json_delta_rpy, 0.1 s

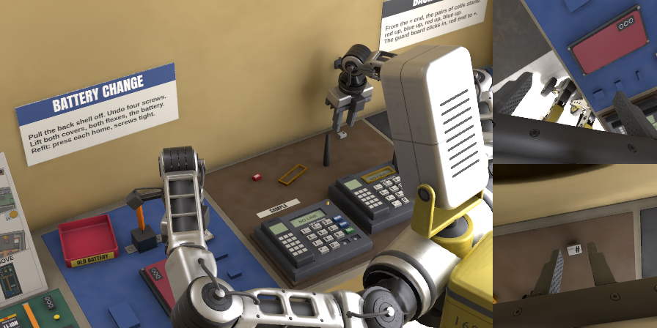R 546 -440 40, 17 -6 -98, -30 -95 0, 34. L 410 280 186, 0 0 -100, 45 -89 0, 110. Base. Camera -405 1052 1235, 52 -61 -60, -77 -64 -1

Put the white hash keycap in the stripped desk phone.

{"right": {"position": {"x": 0.2, "y": -0.1, "z": -6.3}}}
